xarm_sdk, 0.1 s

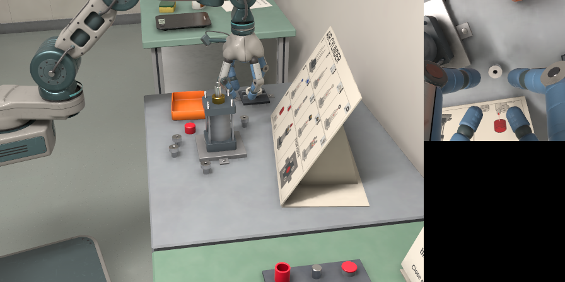R 658 -229 115, 0 0 -100, 98 20 0, 50, tips 0 -35 157, 34 0 157, 0 35 157, -34 0 158. Base. Camera 98 -1490 767, 30 81 -51, 93 -37 -4
arm.set_servo_cartesian([658.5, -229.1, 114.6, 179.8, 0.0, 101.7])
arm.set_gripper_position(267)
arm.move_thumb(0.0, -34.9, 157.2)
arm.move_index(34.5, 0.0, 157.4)
arm.move_middle(0.0, 34.5, 157.3)
arm.move_ring(-34.1, 0.0, 157.6)
base.move(0.0, 0.0, 0.0)

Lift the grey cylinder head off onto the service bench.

arm.set_servo_cartesian([650.6, -234.4, 145.5, 179.7, 0.1, 96.8])
arm.set_gripper_position(324)
arm.move_thumb(0.0, -41.4, 157.2)
arm.move_index(41.0, 0.0, 157.4)
arm.move_middle(0.0, 41.1, 157.3)
arm.move_ring(-41.1, 0.0, 157.6)
base.move(0.1, 0.0, 0.0)
